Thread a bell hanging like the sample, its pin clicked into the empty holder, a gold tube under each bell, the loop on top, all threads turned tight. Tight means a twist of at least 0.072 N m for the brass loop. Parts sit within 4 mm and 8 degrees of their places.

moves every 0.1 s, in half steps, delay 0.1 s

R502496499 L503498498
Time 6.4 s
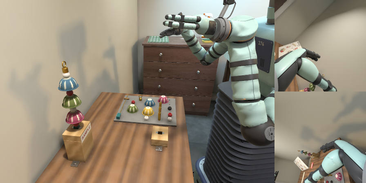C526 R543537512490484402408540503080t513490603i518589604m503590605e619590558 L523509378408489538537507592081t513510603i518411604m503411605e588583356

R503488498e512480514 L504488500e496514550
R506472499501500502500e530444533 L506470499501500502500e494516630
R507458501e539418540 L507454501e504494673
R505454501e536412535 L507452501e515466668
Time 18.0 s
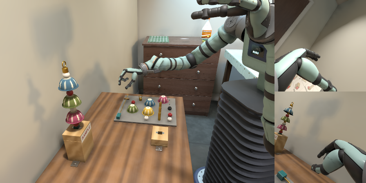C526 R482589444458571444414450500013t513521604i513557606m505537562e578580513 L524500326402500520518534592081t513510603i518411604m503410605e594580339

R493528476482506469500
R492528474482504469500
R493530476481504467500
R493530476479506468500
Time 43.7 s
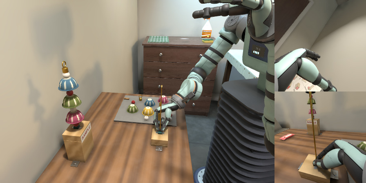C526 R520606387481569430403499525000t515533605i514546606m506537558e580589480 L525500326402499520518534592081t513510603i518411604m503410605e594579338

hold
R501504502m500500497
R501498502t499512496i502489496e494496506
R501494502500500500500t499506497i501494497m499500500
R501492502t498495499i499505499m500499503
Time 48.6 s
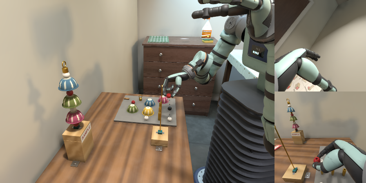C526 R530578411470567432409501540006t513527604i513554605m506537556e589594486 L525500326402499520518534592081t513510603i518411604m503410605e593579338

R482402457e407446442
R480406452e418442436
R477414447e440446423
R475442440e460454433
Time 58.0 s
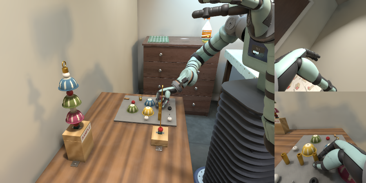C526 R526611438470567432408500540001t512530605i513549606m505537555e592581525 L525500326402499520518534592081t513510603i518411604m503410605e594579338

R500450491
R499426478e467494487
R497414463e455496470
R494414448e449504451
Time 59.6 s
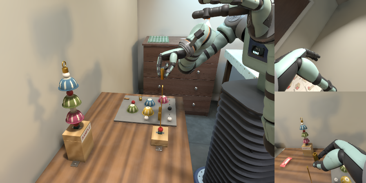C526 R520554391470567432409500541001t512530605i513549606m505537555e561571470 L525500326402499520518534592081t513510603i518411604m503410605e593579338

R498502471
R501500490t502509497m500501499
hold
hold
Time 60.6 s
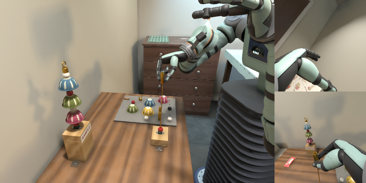C526 R520555387470567432409500541001t513530605i513549606m505538554e561570467 L525500326402499520518534592081t513510603i518411604m503410605e593579338

hold
R502496503498500501500
R504498502494500506500
R506502503491500512500
R506504503487500514500
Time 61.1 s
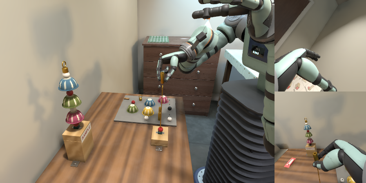C526 R520555387468564430409499541001t513530605i513549606m505538554e561571470 L525500326402499520518534592081t513510603i518411604m503410605e593579338

R505504504490500510500
R502506503
R503508501
R503508501
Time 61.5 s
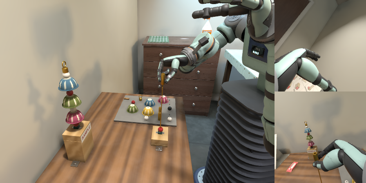C526 R521557387464558427409495541001t513530605i513549606m505538554e562572473 L525500326402499520518534592081t513510603i518411604m503410605e593579338

R502508503
R502504503e506508503
hold
hold
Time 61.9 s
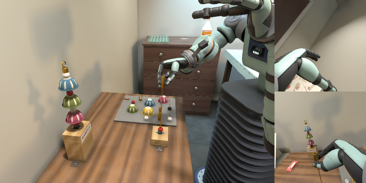C526 R521559387464558427409496541001t513530605i513549606m505538554e563574473 L524500326402499520518534592081t513510603i518411604m503410605e593579338

R503512501
R501532502
R501556502e525530516
R501578502e531536519
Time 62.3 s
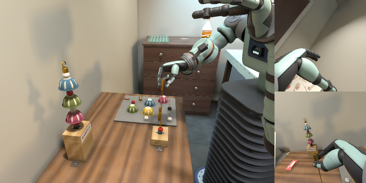C526 R520564387464558427409495541001t513530605i513549606m505538554e565577475 L525500326402499520518534592081t513510603i518411604m503410605e593579338

R503588501
R502592503e535532521
R502592503
R503588501
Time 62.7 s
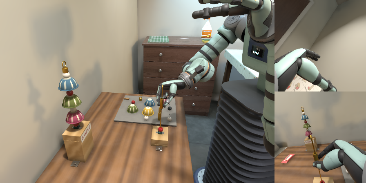C526 R520584387464558427409495541001t513530605i513549606m505538554e573584479 L524500326402499520518534592081t513510603i518411604m503410605e593579338

R501568502e523518508
R502546503e524520502
R504530502e518514499
R503520501t501506499i501493498
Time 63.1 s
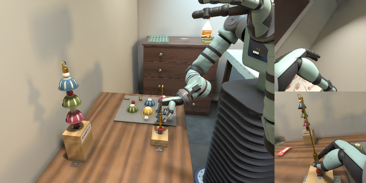C526 R520598387464558427409495541001t513530605i513549606m505538554e578588480 L524500326402500520518534592081t513510603i518411604m503410605e593579338

R501508502t500502499i500498499
R502500503t500499500i500501500
Rt500499500i500502500
R502494503t500498500i500502500
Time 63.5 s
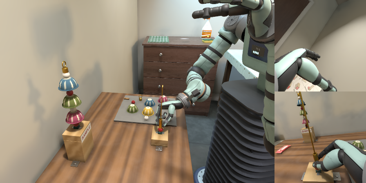C526 R521600387464558427409495541003t512528605i513550606m505538554e578588480 L525500326402499520518534592081t513510603i518411604m503410605e593579338

Rt500498500i499502500
R504496502t500495500i499505500m500500501
R504496502t500494500i499507500m500498503
R504494507i500505499m500499503
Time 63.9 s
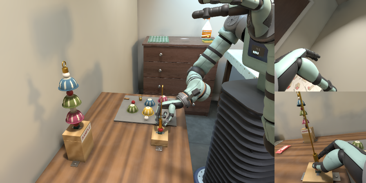C526 R521600388464558427409495541007t512525605i513553606m505538555e578588481 L525500326402499520518534592081t513510603i518411604m503410605e593579338

R510484517m500498504
R516474532t500500499i500499500m500499503
R523470561t500495500i500504500m500499503e514504552
R529472587502502499500t500490500i500510500m500500502e521504573
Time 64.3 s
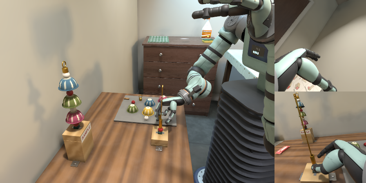C526 R523596393464558427409496541011t512522605i513557606m506535559e580589488 L524500326402499520518534592081t513510603i518411604m503410605e593579338

R529480603502504496500t500485500i500515500e528502585
R526488607504504495500t500487500i500513500m500501501e533496590
R525492608504504495500m500501502e535488593
R526494610504504495500e538480596
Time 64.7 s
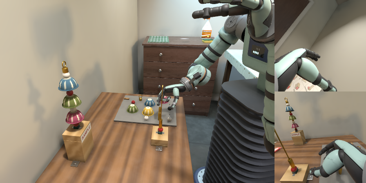C526 R528593415464560429410497543033t512508605i513571606m506536561e587588507 L525500326402499520518534592081t513510603i518411604m503410605e594579338

R524494611505504497500e542470598
R524494611505504497500e545458599
R524494611504504495500e547446600
R524494611502504496500e549432599
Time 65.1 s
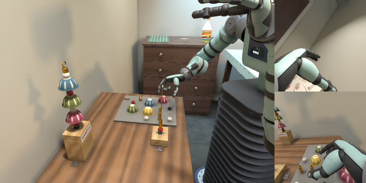C526 R533592440464564432411498545036t512506605i513573606m505536562e597580530 L525500326402499520518534592081t513510603i518411604m503410605e594579338

R525494608502504496500e552418595
R524498603504504495500e554410582
R517516582505504497500e548430556
R509538557503504498500e536464528
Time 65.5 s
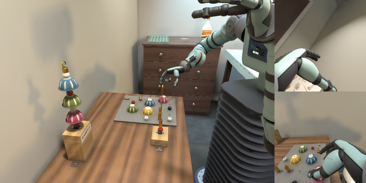C526 R537592463465567434412500547037t512505605i513573605m505536562e608562548 L524499327402499520518534592081t513510603i518411604m503410605e594579338

R500546525
R496540500502502499500
R499522494
R501506497
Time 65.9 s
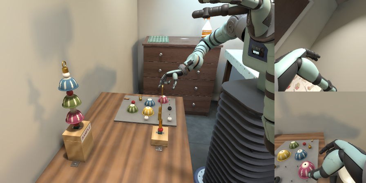C526 R537602467464568436413500549037t512505605i513573605m505536562e611564547 L524500326402500520518534592081t513510603i518411604m503410605e593579338

R502498499
hold
R501500497
R495512487
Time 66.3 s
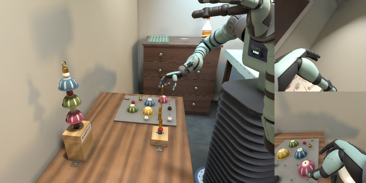C526 R537602467464568436413500549037t512505605i513573605m505536562e611565547 L525500326402499520518534592081t513510603i518411604m503410605e594579338

R489524476
R485534469502498499500
R483538466e477538467
R487528473e482530473
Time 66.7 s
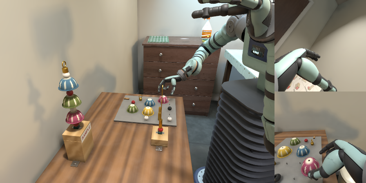C526 R534609462465568436413500548037t512505605i513573605m505536562e608573540 L524500326402500520518534592081t513510603i518411604m503410605e593579338

R493518483t500502500i500498500e489520481
R498510492t500504500i500496500e494510490
Re497504495
R500498500t500504500i500496500
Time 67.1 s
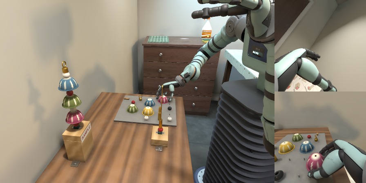C526 R532613458465568436412500548033t512508605i513571606m505536562e607576538 L524500326402500520518534592081t513510603i518411604m503410605e593579338

Ri500495500
R502496499t500503500i500495500
Rt500499500i500499500
Rt501503500i501497500
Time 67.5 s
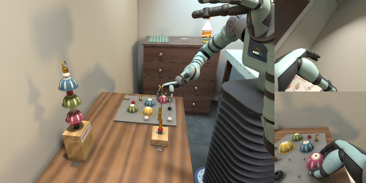C526 R532613458465568436412500548030t512509605i513567606m505536562e607576538 L524500326402500520518534592081t513510603i518411604m503410605e593579338

Rt501508499i501493499m500500497
hold
Rt500509499i500492499
Rt500509499i500491499m500500497
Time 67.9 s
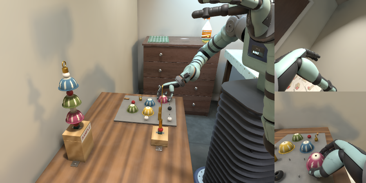C526 R532613458465568436412500548028t513511604i513566605m506537560e607576538 L524500326402500520518534592081t513510603i518411604m503410605e593579338

R501496497
Rt501509499m500500497
R502498499m500500497
hold
hold
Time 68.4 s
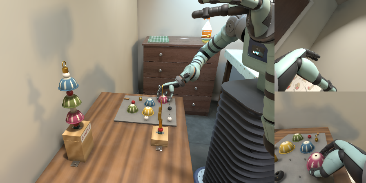C526 R532613458465568436412500548027t513511604i512566605m506537556e606576538 L524500326402500520518534592081t513510603i518411604m503410605e593579338

R502478499m500500498
R501458495
R496436477e471496493
R493422456e452506477
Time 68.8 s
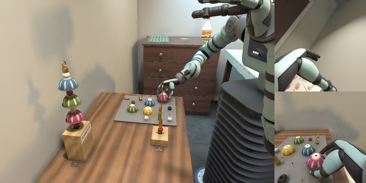C526 R532605456465568436412500548027t513511604i512566605m506537554e604575537 L525499326402499520518534592081t513510603i518411604m503410605e593579338

R489420437501498502500t500508499m500501499
R487424425501496502500
R487426420500496500500e429530423
R487426420500496500500e426522415
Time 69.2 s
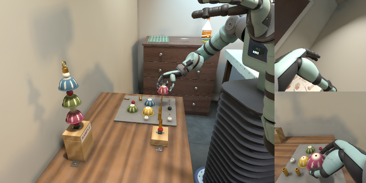C526 R529589440466568436412500547028t512511604i512566605m506538553e590581524 L524500326402500520518534592081t513510603i518411604m503410605e593579338

R487426420500496500500e430518406
R487426420500496500500e434510400
R488426422e437500398
R488426422499496503500e441492396
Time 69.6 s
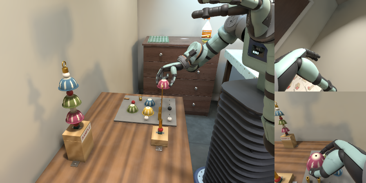C526 R526573423468569435410500544028t512511604i512566605m506538553e576583502 L524500326402500520518534592081t513510603i518411604m503410605e594579338

R488426422e447484394
R488428422500496500500e452474396
R487432420e458464402
R486444418498498501500e465460414
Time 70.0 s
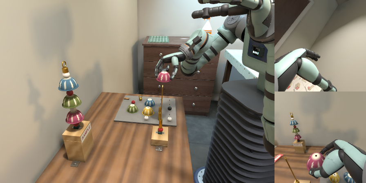C526 R523558405470569434409500542028t512511604i512566605m506538553e566578479 L524500326402499520518534592081t513510603i518411604m503410605e593579338

R488466417498498501500e472460431
R488490422499498503500e479466450
R490514446e487482477
R496532472e496496500
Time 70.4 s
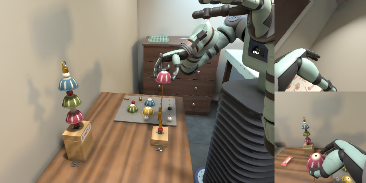C526 R521556388470569434409499541028t512511604i512566605m506538553e562572466 L525500326402499520518534592081t513510603i518411604m503410605e593579338

R498538492
R501534502
R502518503
hold
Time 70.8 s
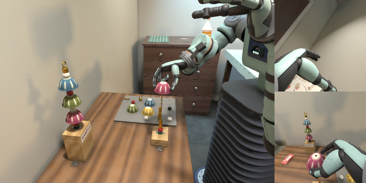C526 R520563387470568433409499541028t512511604i512566605m506538553e563573469 L525500326402499520518534592081t513510603i518411604m503410605e593579338

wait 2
R502498503
hold
R502498503
R501498506
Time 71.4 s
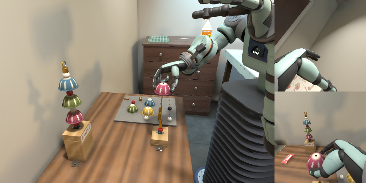C526 R520563387470568433409499541028t512511604i512566605m506538553e563573469 L525500326402499520518534592081t513510603i518411604m503410605e593579338

hold
hold
hold
R501498502
R501502502
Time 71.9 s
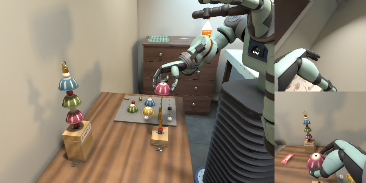C526 R520563387470568433409499541028t512511604i512566605m506538553e563573470 L525500326402499520518534592081t513510603i518411604m503410605e593579338

R501504502
R501506502
R501508502
R502506503
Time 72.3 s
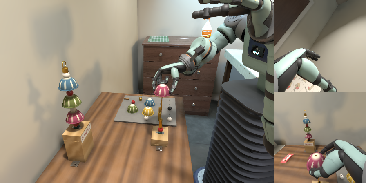C526 R520565387470568433409499541028t512511604i512566605m506538553e564574470 L525500326402499520518534592081t513510603i518411604m503410605e593579338

R504504502
R503500501
hold
hold
hold
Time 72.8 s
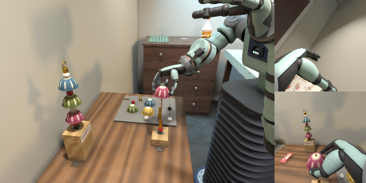C526 R520566387470568433409499541028t512511604i512566605m506538553e564574471 L525500326402499520518534592081t513510603i518411604m503410605e593579338

hold
hold
R503496501
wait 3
R503512501
R503532501e502504515
R502558503e505508525
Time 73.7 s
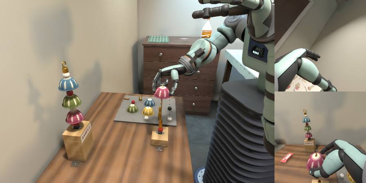C526 R520569387470568433409499541028t512511604i512566605m506538553e564575472 L525500326402499520518534592081t513510603i518411604m503410605e593579338

R502580503e510514529
R504590502e513516527
R504588502e522524518
R502568503e527528507
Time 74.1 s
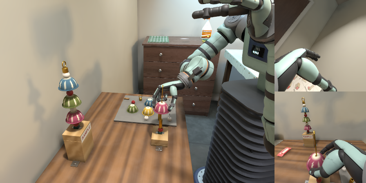C526 R520586387469568434409499541028t512511604i512566605m506538553e568579477 L524500326402500520518534592081t513510603i518411604m503410605e593579338

R504550502e521520504
R504532502
R502520503t500506500i501493500
R502508503t500502500i500498500
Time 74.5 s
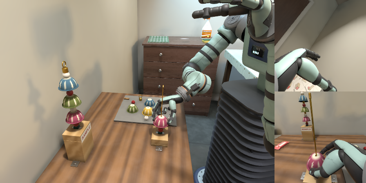C526 R521597387470568433409499541028t512511604i512566605m506538553e571582478 L525500326402499520518534592081t513510603i518411604m503410605e593579338

Rt500499500i500501500
Rt500499500
R502494503t500498500i500502500
Rt500497500i500502500
